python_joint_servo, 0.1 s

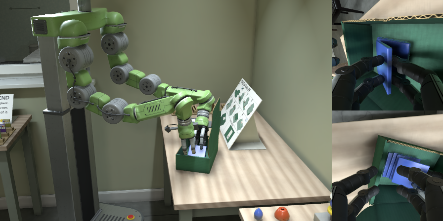R joints 2 3 55 51 68 -134 -53, 567 -136 893, 6 30 -95, -29 92 27, 30, tips 18 -23 147, 18 23 147, -18 23 147, -18 -23 147. L joints -6 12 51 25 73 -102 -56, 584 -20 846, 0 -66 -75, 0 75 -66, 7, tips 18 10 147, 18 -13 146, -18 -12 146, -18 11 146. Torso joints 708. Base. Camera 896 -1545 1599, -28 90 -34, 96 29 -2
right.servo_j([0.029, 0.050, 0.959, 0.899, 1.180, -2.332, -0.927])
right.gripper.move(0.030)
right.move_thumb(0.018, -0.023, 0.147)
right.move_index(0.018, 0.023, 0.147)
right.move_middle(-0.018, 0.023, 0.147)
right.move_ring(-0.018, -0.023, 0.147)
left.servo_j([-0.104, 0.206, 0.888, 0.439, 1.268, -1.774, -0.971])
left.gripper.move(0.007)
left.move_thumb(0.018, 0.010, 0.147)
left.move_index(0.018, -0.013, 0.146)
left.move_middle(-0.018, -0.012, 0.146)
left.move_ring(-0.018, 0.011, 0.146)
torso.move(0.708)
base.move(0.000, 0.000, 0.000)

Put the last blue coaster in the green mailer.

left.servo_j([-0.162, 0.217, 0.900, 0.440, 1.119, -1.772, -0.895])
left.gripper.move(0.026)
left.move_thumb(0.018, 0.024, 0.146)
left.move_index(0.018, -0.025, 0.146)
left.move_middle(-0.018, -0.025, 0.146)
left.move_ring(-0.018, 0.023, 0.145)
